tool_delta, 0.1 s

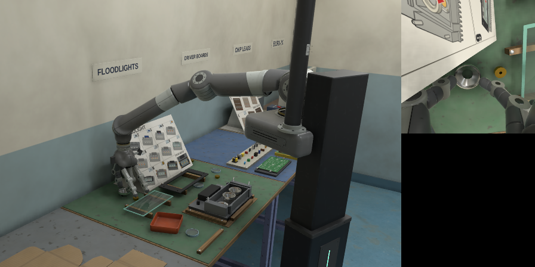R -312 779 1623, 0 100 -1, 71 -1 -70, 40, tips 0 -33 176, 30 124 157, 0 31 178, -30 124 157. Base. Camera 830, 1 31 95, 100 -4 0

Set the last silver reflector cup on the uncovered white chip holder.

R500500505500500500500t500500500i500500500m500500500r500500500 B500500500
